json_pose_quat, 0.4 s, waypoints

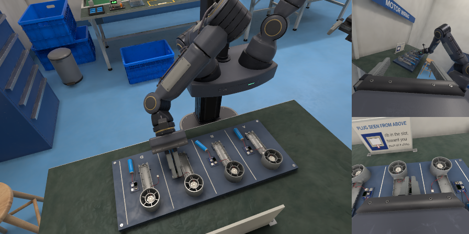R 547 -423 28, 83 1 -55, 2 -100 0, 5. L 379 232 246, 41 -91 -7, -88 -42 21, 110. Base. Camera 832 -475 575, -67 15 -72, 28 96 -6
{"right": {"position": [0.547, -0.423, 0.028], "rotation": [0.004, -0.881, -0.007, -0.472], "gripper": 0.005}, "left": {"position": [0.379, 0.232, 0.246], "rotation": [0.427, 0.653, -0.329, 0.532], "gripper": 0.110}, "base": [0.000, 0.000, 0.000]}

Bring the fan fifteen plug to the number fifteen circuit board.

{"right": {"position": [0.548, -0.422, 0.022], "gripper": 0.007}}
